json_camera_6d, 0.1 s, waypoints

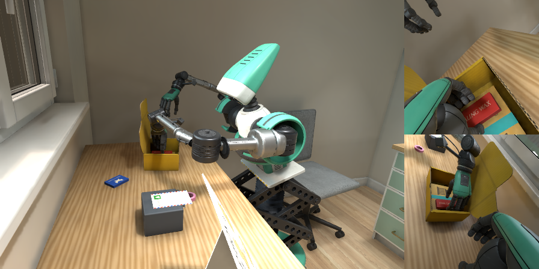R -167 -116 1365, -4 95 31, -55 24 -80, 47, tips 15 16 124, 21 78 125, 4 78 126, -12 78 122, -27 80 110. L -193 76 1212, -3 95 30, 8 30 -95, 47, tips 16 -20 124, 21 -82 125, 4 -83 125, -13 -82 122, -28 -84 109. Base. Camera 495, 5 -95 -31
{"right": {"position": [-0.167, -0.116, 1.365], "rotation": [0.837, 0.199, -0.510, -0.546, 0.243, -0.802], "gripper": 0.047, "thumb": [0.015, 0.016, 0.124], "index": [0.021, 0.078, 0.125], "middle": [0.004, 0.078, 0.126], "ring": [-0.012, 0.078, 0.122], "little": [-0.027, 0.080, 0.110]}, "left": {"position": [-0.193, 0.076, 1.212], "rotation": [0.996, 0.007, 0.091, 0.084, 0.304, -0.949], "gripper": 0.047, "thumb": [0.016, -0.020, 0.124], "index": [0.021, -0.082, 0.125], "middle": [0.004, -0.083, 0.125], "ring": [-0.013, -0.082, 0.122], "little": [-0.028, -0.084, 0.109]}, "base": [0.000, 0.000, 0.000]}

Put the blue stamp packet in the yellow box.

{"right": {"position": [-0.167, -0.116, 1.365], "rotation": [0.839, 0.198, -0.506, -0.542, 0.239, -0.806], "gripper": 0.046, "thumb": [0.015, 0.016, 0.124], "index": [0.021, 0.077, 0.126], "middle": [0.004, 0.078, 0.126], "ring": [-0.012, 0.078, 0.122], "little": [-0.027, 0.080, 0.110]}, "left": {"position": [-0.190, 0.015, 1.193], "rotation": [0.995, 0.004, 0.097, 0.091, 0.302, -0.949], "gripper": 0.053, "thumb": [0.015, -0.012, 0.124], "index": [0.021, -0.081, 0.125], "middle": [0.004, -0.082, 0.125], "ring": [-0.012, -0.081, 0.122], "little": [-0.027, -0.083, 0.109]}, "base": [0.000, 0.000, 0.000]}
